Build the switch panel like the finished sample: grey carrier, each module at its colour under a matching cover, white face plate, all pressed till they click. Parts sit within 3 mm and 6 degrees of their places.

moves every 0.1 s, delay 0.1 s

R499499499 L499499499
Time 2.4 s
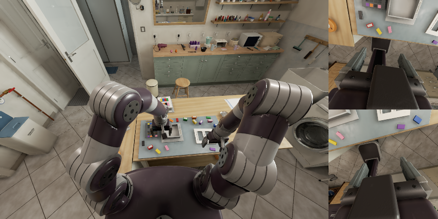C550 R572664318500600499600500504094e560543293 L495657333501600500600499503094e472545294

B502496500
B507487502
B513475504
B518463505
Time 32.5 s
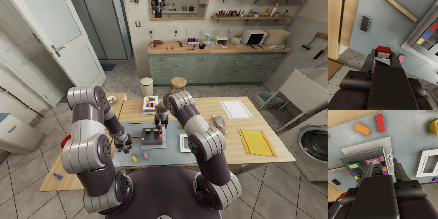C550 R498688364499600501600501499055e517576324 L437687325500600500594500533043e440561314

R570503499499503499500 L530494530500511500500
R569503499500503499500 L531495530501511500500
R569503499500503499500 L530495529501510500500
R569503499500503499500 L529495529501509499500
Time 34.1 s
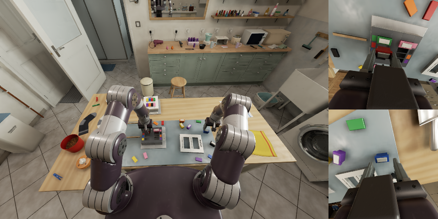C550 R589697363499600500599501488055e573582326 L466688355499600500600501504043e461568322

hold
hold
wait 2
R498498499 L498500499
hold
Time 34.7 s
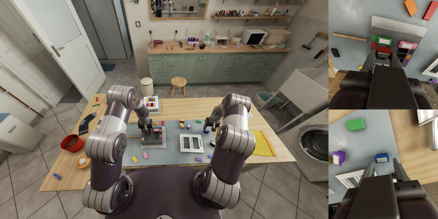C550 R589697364500600500599501488055e573582326 L466688355499600500600501504043e461568323

L498499499
R499499499
hold
R499500499
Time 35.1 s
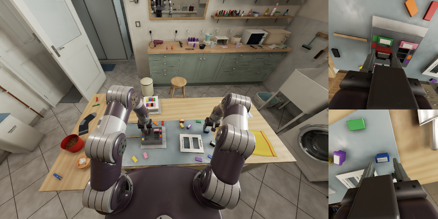C550 R589697364500600500599501488055e573582326 L465688355499600500600501504043e461568323

R498507498500502500500 L500506499
R497515497500504500500 L499513498500501499500
R497517497500503499500 L499515499
R498514498500502499500 L499512499
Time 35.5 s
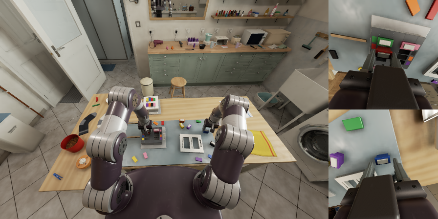C550 R588701363500600500599500484055e573585327 L465692355500600500600500503043e461571324

R499507499 L499507499
R500501499
hold
R499499499
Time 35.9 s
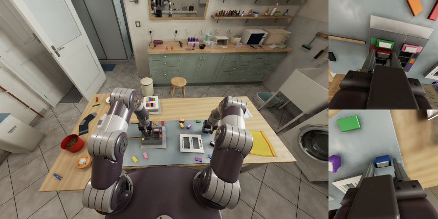C550 R588705363500600500599500483055e573588328 L465695355500600500600500503043e461573326

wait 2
R499499499500500500477 L499504499
L499509499
L499512499
L499512498
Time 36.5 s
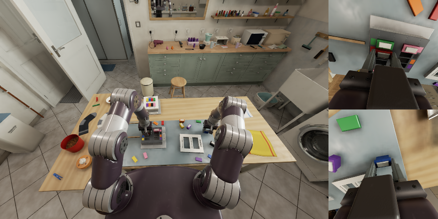C550 R588705363500600500599500483043e573588329 L465697355500600500600500503043e461575327

L499514498
L499516497
L499507498
L499500499
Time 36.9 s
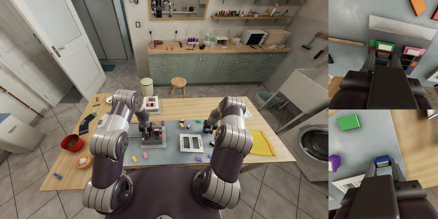C549 R588705364500600500599500483043e573589329 L465699356500600501600500503044e461577328

L499499499
hold
hold
L499499499500500500512
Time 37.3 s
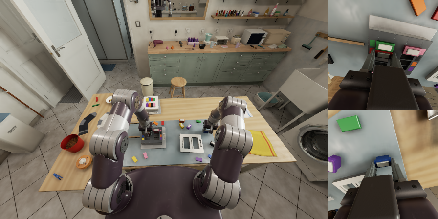C550 R588704363500600500599500483043e573588328 L465698355500600500600500503043e461576327

hold
hold
hold
R499493499 L499497499
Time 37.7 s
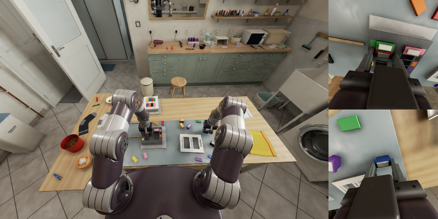C550 R588705363500600500599500483043e573588328 L465698355500600500600500503055e461576327

R499482499500499500500 L499493499
R492469499 L500489499500501500500
R481459497500499500500 L500486499500502500500
R464462495500498500500 L498482500500504500500
